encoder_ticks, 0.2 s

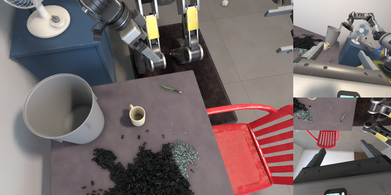R joints -21 119 15 115 143 -50 98, 399 -241 883, 15 55 -82, -98 -5 -20, 110. L joints 45 31 -20 79 125 -88 125, 483 120 929, -14 -99 -7, -98 13 17, 110. Torso joints 253. Camera 749 -343 1333, -37 10 -92, 27 96 0
1805,3407,2220,3355,3681,1483,3167,110,2564,2400,1818,2944,3467,1046,3468,110,253

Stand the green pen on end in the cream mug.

1798,3393,2209,3400,3657,1570,3286,110,2562,2400,1818,2944,3467,1046,3466,110,255
